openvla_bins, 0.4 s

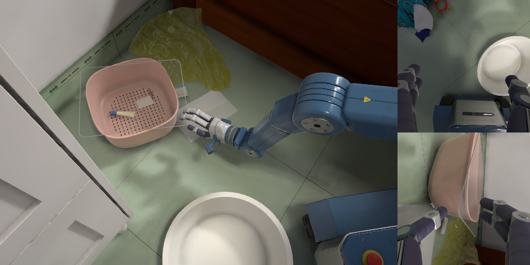R -32 -35 1003, -84 -28 46, -25 -55 -79, 50, tips 0 -34 146, 12 33 147, -12 33 147. L 22 453 453, -2 44 90, -15 -89 43, 126, tips 0 75 145, 12 -74 147, -12 -74 147. Camera 1026, 2 -44 -90

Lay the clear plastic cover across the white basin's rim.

121 125 130 128 128 128 72 128 133 128 128 124 128 128 124 128 128 128 128 128 128 128 255 128 128 128 128 128 128 128 128 128
